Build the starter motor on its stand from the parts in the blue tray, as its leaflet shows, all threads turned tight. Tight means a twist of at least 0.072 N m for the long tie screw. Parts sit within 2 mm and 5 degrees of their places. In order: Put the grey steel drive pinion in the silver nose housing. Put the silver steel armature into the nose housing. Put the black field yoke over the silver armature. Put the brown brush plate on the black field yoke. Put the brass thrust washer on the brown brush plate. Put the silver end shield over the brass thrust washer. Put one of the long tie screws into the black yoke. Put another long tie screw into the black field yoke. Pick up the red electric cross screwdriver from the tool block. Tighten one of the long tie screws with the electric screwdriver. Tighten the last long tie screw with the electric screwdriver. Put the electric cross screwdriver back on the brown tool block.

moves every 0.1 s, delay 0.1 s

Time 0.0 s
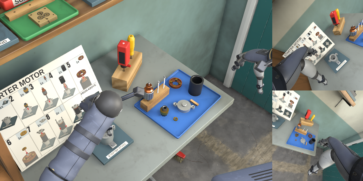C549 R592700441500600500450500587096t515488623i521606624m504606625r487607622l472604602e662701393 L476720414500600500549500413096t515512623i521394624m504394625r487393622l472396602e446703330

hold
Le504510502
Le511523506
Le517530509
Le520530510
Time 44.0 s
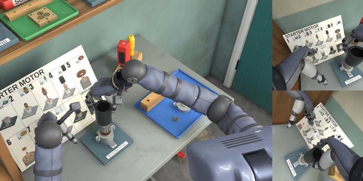C549 R475731435499600500404499529050t514513624i524578625m506578625r490543556l478542551e571717422 L444733412529592527569500427096t515512623i521394624m504394625r487393622l472396602e446745324

R501497500
hold
hold
hold
hold
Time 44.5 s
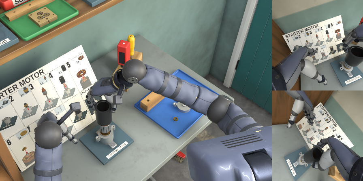C549 R475731435499600500404499529050t514513624i524578625m506578625r490543556l478542551e571717422 L444733412529592527569500427096t515512623i521394624m504394625r487393622l472396602e446745324

hold
R501497498
hold
hold
hold
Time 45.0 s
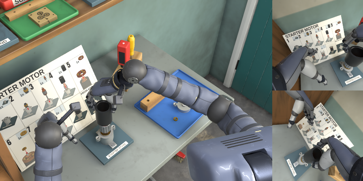C549 R475731435499600500404499529050t514513624i524578625m506578625r490543556l478542551e571717422 L444733412529592527569500427096t515512623i521394624m504394625r487393622l472396602e446745324

R501502499500500499500
R500506499
R500508499t504530493
R500507499
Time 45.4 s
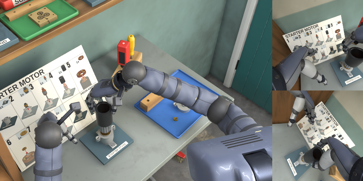C549 R475734435500600500404500529050t514513624i524578625m506578625r490543556l478542551e571718422 L444733412529592527569500427096t515512623i521394624m504394625r487393622l472396602e446745324

R501509500
R501512500501500500500
R501517500
R501519499
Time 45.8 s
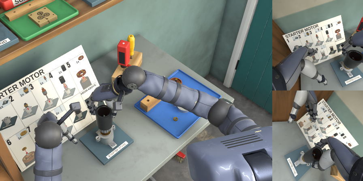C549 R475739435500600501404500529050t516513624i524579625m506578625r490543556l478542551e572720421 L444733412529592527569500427096t515512623i521394624m504394625r487393622l472396602e446745324

R501520499
R501520499
R501516499
R501511499
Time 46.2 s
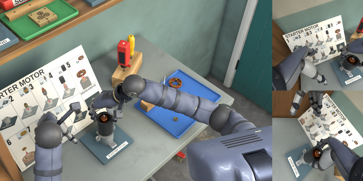C549 R475749435500600500404500529050t516513624i524579625m506578625r490543556l478542551e574725419 L444733412529592527569500427096t515512623i521394624m504394625r487393622l472396602e446745324

R501504499
Rt501530493
hold
hold
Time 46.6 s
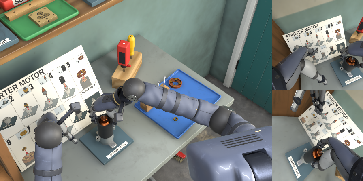C549 R475751435500600501404500529050t516513624i524579625m506578625r490543556l478542551e575727419 L444733412529592527569500427096t515512623i521394624m504394625r487393622l472396602e446745324

hold
R501500499t501516498i499492499m500493498
Rt501500500i500499500m500499500
R501499499t500498500i500501500m500501500
Rt500497500i500502500m500502500
Rt500497500i500503500m500503500
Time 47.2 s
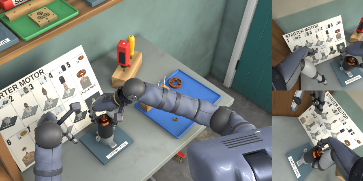C549 R475751435500600501404500529053t515512624i524581625m506580626r490543556l478542551e575727419 L444733412529592527569500427096t515512623i521394624m504394625r487393622l472396602e446745324

Rt500493500i500508500m500507500r500499502l500499501
Rt500493500i500509500m500509500r500498504l501498505
Rt500495500i500505500m500506500r500499503l500499503
Rt500499500r500499506l501498506
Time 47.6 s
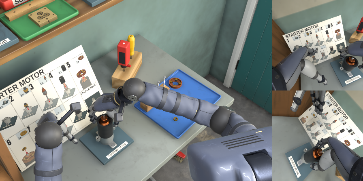C549 R476751434500600501404500529066t515506624i524588625m506586626r490542558l478541552e575727419 L445733412528592527569500427096t515512623i521394624m504394625r487393622l472396602e446745324

hold
R500500500r500499505
Rr500500502l500500502
Rr500500502
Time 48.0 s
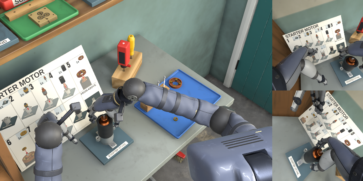C549 R476751435500600501404500529070t515505624i524589625m506589626r490541564l479539558e575727419 L445733412529592527569500427096t515512623i521394624m504394625r487393622l472396602e446745324

hold
R500494500
R500483500
R500474500
R500470499
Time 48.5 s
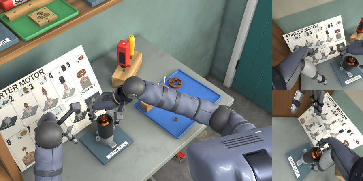C549 R475748435500600501404500529069t515505624i524589625m506589626r490541566l479539559e574726419 L445733412529592527569500427096t515512623i521394624m504394625r487393622l472396602e446745324

R503470502500501500500
R509472509500504500500
R519483519500509500500
R528500530500515500500
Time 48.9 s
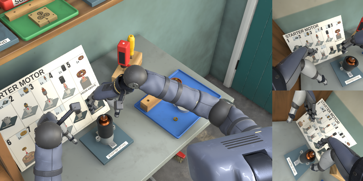C549 R477736436500600501405500531069t515505624i524589625m506589626r490541566l479539559e573720421 L444733412529592527569500427096t515512623i521394624m504394625r487393622l472396602e446745324

R535513537499518500500e529505506
R537517538499519500500
R536516538500519500500
R535516537500518499500
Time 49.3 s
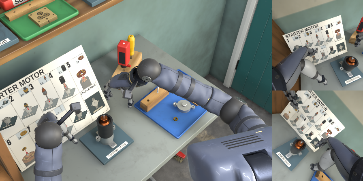C549 R491739450500600500415500553069t515505624i524589625m506589626r490541566l479539559e584721424 L445733412529592527569500427096t515512623i521394624m504394625r487393622l472396602e446745324

R536515538500518499500
R536516538500519500500
R536516538501519500500
R537516538501519500500
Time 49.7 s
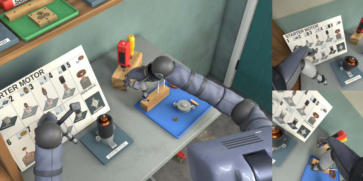C549 R506745466500600500433500574069t515505624i524589625m506589626r490541566l479539559e594724424 L444733412529592527569500427096t515512623i521394624m504394625r487393622l472396602e446745324

R536515538500519500500
R536516537500519500500e513500500
R536516537500519500500e511498501
R536515538501519500500
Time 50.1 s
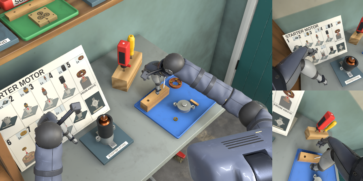C549 R521752483500600500456500590069t515505624i524589625m506589626r490541566l479539559e601725423 L445733412529592527569500427096t515512623i521394624m504394625r487393622l472396602e446745324

R536515538501519500500
R536516537500519500500
R534517536500518500500
R532518534500517499500
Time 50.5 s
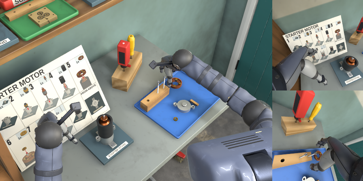C549 R537759499499600500483500599069t515505624i524589625m506589626r490541566l479539559e603725423 L445733412528592527569500427096t515512623i521394624m504394625r487393622l472396602e446745324

R524519526501513499500
R514520515501507500500
R505516505501503500500
R501508501
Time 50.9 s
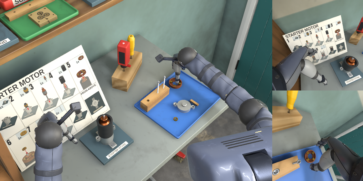C549 R547767510500600500502500600069t515505624i524589625m506589626r490541566l479539559e600724424 L445733412528592527569500427096t515512623i521394624m504394625r487393622l472396602e446745324

hold
hold
hold
hold
hold
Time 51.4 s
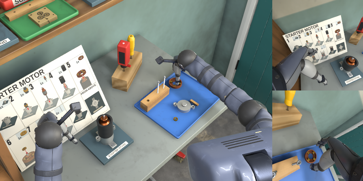C549 R548769510500600500503500600069t515505624i524589625m506589626r490541566l479539559e599725423 L445733412528592527569500427096t515512623i521394624m504394625r487393622l472396602e446745324

hold
R499500500
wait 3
R500507500t500504500i500498500m500499500
R500514500t500512500i499494500m500494499r500500499l500500499
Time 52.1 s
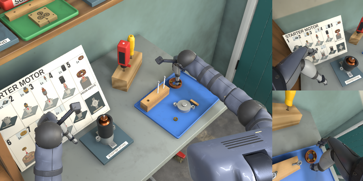C549 R547770510500600500503500600069t515505624i524589625m506589626r490541566l479539559e599725423 L445733412528592527569500427096t515512623i521394624m504394625r487393622l472396602e446745324

R500519499t500505500i500498500m500498499r500499500l501500500
R500519500t501513499i499493500m500493499r500500498l500500498
R499517500t500495500i500501500m500501500r500500501l500500501
R499512500m500501501l500500501
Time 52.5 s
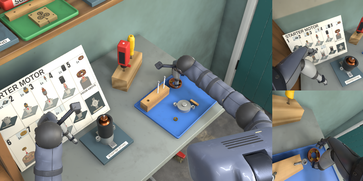C549 R547777510500600500503500600053t516515624i523583625m506584625r490540565l479539558e598727422 L445733412528592527569500427096t515512623i521394624m504394625r487393622l472396602e446745324

R500506499t499491500
R501503500t500496500
R501500501500500500500
hold
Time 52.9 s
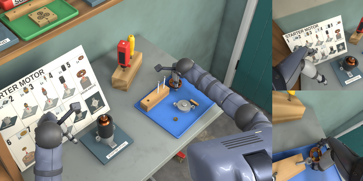C549 R547780510500600500503500600064t515507624i523586625m506586625r490540566l479539560e597728422 L445733412528592527569500427096t515512623i521394624m504394625r487393622l472396602e446745324

hold
Rt500505500i500496500m500496500
Rt500506500i500495500m500495500
Ri500495500m500495500
Rt500505500i500495500m500495500
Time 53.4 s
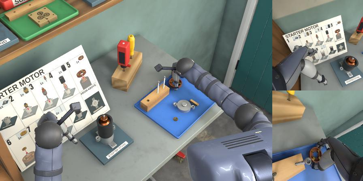C549 R547780510500600500503500600056t515511624i523582625m506582625r490540566l479539560e597728422 L445733412528592527569500427096t515512623i521394624m504394625r487393622l472396602e446745324

Rt500499500i500495500m500495500
Rt500499500i501500500m500499500
Rt500505500i500499500m500499500r500500499l500500499
Rt501512499i500498500m500498499r500500497l500500497
Rt501514499i499495500m500496499l501500497
Rm500495499r500500497
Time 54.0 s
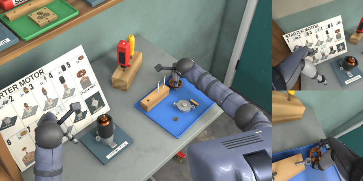C549 R547780510500600500503500600053t515512624i524580625m506580626r490540565l479539559e597728422 L445733412528592527569500427096t515512623i521394624m504394625r487393622l472396602e446745324

Rt500512499i499493499m500493499r500500497l501501497
hold
Rr500500497
R500498499r500500497l500500498
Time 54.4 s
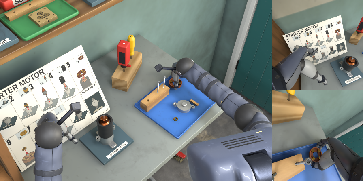C549 R547780510500600500503500600052t515513624i524579625m506580625r490540561l479540555e597728422 L445733412528592527569500427096t515512623i521394624m504394625r487393622l472396602e446745324

R500487499
R499474500r500501497l500500498e506490505
R497461498500499500500e508485507
R494454493499497500500
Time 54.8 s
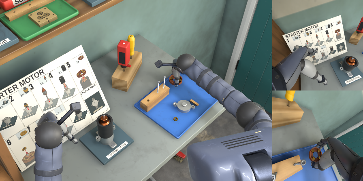C549 R547773510500600500503500600052t515513624i524579625m506580625r491541558l479540553e598727423 L445733412528592527569500427096t515512623i521394624m504394625r487393622l472396602e446745324

R489452487500495500500r499501499l500501499
R482456480500492500500
R474465473500489500500
R468472467499487500500r500501499l500501499
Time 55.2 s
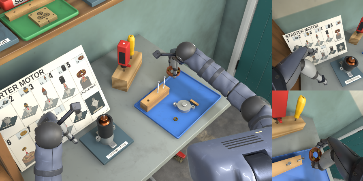C549 R541754504500600501493499600052t515513624i524579625m506580625r490542557l478541552e601722425 L445733412529592527569500427096t515512623i521394624m504394625r487393622l472396602e446745324

R465480463499486500500
R463486461500485500500
R462490460500484500500
R462490460499484500500e490500500
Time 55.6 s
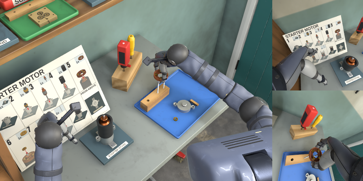C549 R526746488500600501473499596052t515513624i524579625m506580625r490542556l478542551e600722425 L445733412529592527569500427096t515512623i521394624m504394625r487393622l472396602e446745324

R462489460499484500500e487497501
R463489460500484500500
R462489460500484500500
R462489460499484500500
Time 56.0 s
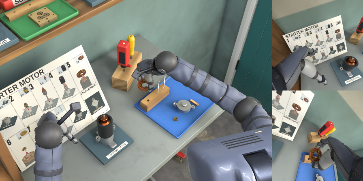C549 R510741471500600501451499587052t515513624i524579625m506580625r490542556l478542551e595722425 L445733412528592527569500427096t515512623i521394624m504394625r487393622l472396602e446745324

R462489460499484501500
R462489460500484501500
R463489460500485500500
R463489460500485500500
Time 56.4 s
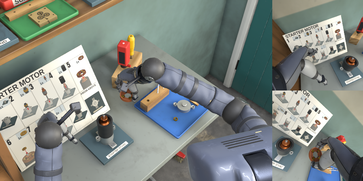C549 R494737454500600500432499573052t515513624i524579625m506580625r490542556l478542551e585722424 L445733412528592527569500427096t515512623i521394624m504394625r487393622l472396602e446745324

R463490460500484500500
R464492463500485500500e474492495
R472500471500489501500
R483511481500493501500
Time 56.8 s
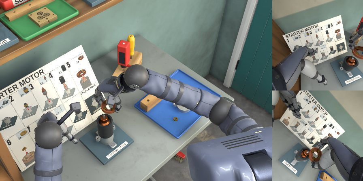C549 R478733438500600501418500557052t515513624i524579625m506580625r490542556l478542551e573719422 L444733412528592527569500427096t515512623i521394624m504394625r487393622l472396602e446745324

R493517491499496500500
R498517498
R500511500
hold
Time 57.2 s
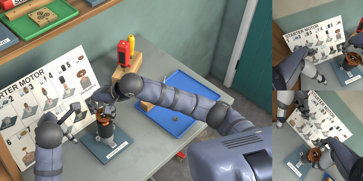C549 R475740434500600500415500552052t515513624i524579625m506580625r490542556l478542551e570722420 L445733412528592527569500427096t515512623i521394624m504394625r487393622l472396602e446745324

R500500500
hold
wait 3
R500502500501501500500
R500505500
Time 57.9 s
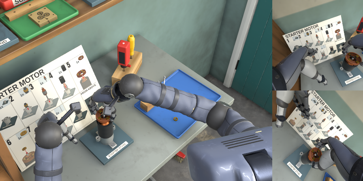C549 R475740434500600500415500552052t515513624i524579625m506580625r490542556l478542551e571722420 L445733412529592527569500427096t515512623i521394624m504394625r487393622l472396602e446745324

R500508499501501499500
R500509500
R500510500
R500510500
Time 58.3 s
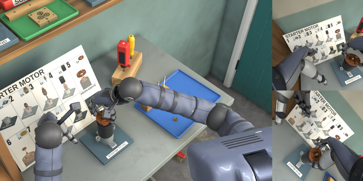C549 R475743434501600501416500554052t515513624i524579625m506580625r490542556l478542551e571724419 L445733412529592527569500427096t515512623i521394624m504394625r487393622l472396602e446745324

R501507500
hold
hold
hold
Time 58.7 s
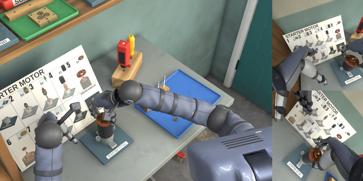C549 R475746435501600501416500554053t515512624i524580625m506580626r490542556l478542551e571725419 L445733412529592527569500427096t515512623i521394624m504394625r487393622l472396602e446745324

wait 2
Rt500509499i500496500m500495499
Rt500503500i500498500m500498500
Rt500499500i500501500m500501500
Rt500498500i500502500m500502500
Rt500497500i500503500m500504500
Rt500496500i500504500m500504500
Rt500493500i500507500m500507500r500500503l500498504
Rt500495500m500505500r500499504l500499503
Rr500498507l501498506
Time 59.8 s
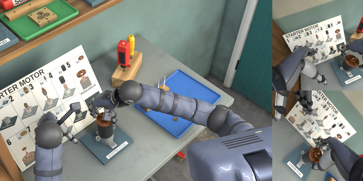C549 R475746435501600501416500554062t515508624i524585625m506586626r490542556l478541551e571725419 L445733412529592527569500427096t515512623i521394624m504394625r487393622l472396602e446745324

Rr500499504l500499503
Rr500500504l500500503
Rr500500502l500500502
R500498500r500500502
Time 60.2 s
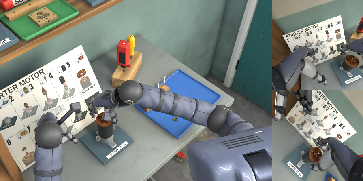C549 R475746435501600501416500554069t515505624i524588625m506589626r490541563l478540557e571725419 L445733412529592527569500427096t515512623i521394624m504394625r487393622l472396602e446745324

R500490500r500500502
R500481500r500500502l501500501
R500477499
R500479499r500499501
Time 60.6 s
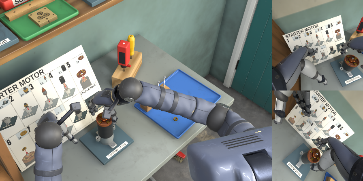C549 R475742435501600501416500554069t515505624i524588625m506589626r490541565l478540558e571723419 L445733412529592527569500427096t515512623i521394624m504394625r487393622l472396602e446745324

R500488500l500500501
R500496500
hold
hold
